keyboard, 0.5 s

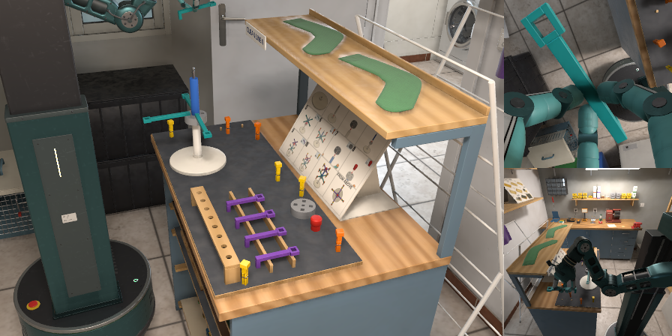R -204 427 1836, 13 99 9, -53 14 -84, 12, tips 0 -13 151, 16 9 153, -10 6 151. Base. Camera 834, 0 51 86, 100 -1 0

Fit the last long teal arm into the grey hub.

> d1 s1 x12 B 0 0 -5.7
